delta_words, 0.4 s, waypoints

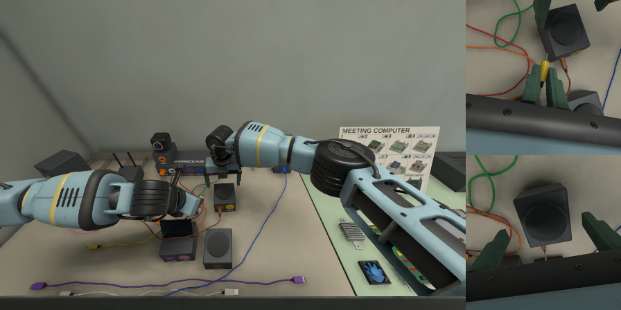R -37 479 396, 0 100 0, 100 -1 8, 106. L -119 453 301, 26 82 51, 90 -1 -45, 10. Base. Head 0 40. Camera 590, 0 64 76, 100 0 0

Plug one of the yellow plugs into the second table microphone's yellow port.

R right 0 L right 101 down 36 near 11 ccw 28 close 10
